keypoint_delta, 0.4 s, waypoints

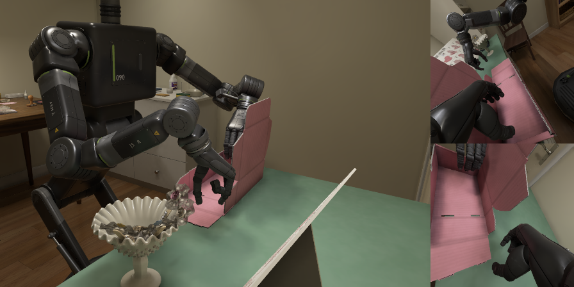R 1 357 722, -14 99 -4, 93 14 33, 25, tips 15 19 124, 15 74 125, 7 44 74, -10 40 66, -21 39 60. L 70 333 1017, 0 100 0, 37 0 93, 67, tips 15 -6 125, 21 -87 125, 4 -88 126, -12 -88 121, -28 -89 109. Base. Camera 1209, 1 29 96, 100 -3 0

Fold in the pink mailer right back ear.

R512553507477492494485501493t500500500m500500500r500500500l500500499 L500500500501500505498500496t500500500i500499500m500500500r500500500l500500500 B500500500
